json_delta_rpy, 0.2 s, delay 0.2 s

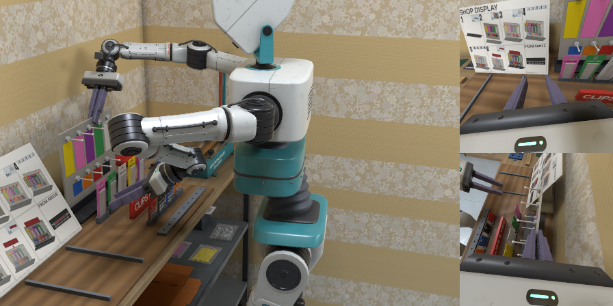R 646 -105 1080, 5 61 -79, 100 -9 -1, 6. L 453 181 936, 86 11 -50, 13 -99 1, 48. Base. Camera -162 1564 1623, 19 -92 -34, -98 -21 1

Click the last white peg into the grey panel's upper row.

{"right": {"grip": 0.00}, "left": {"position": {"x": 1.1, "y": -0.1, "z": -0.7}}}
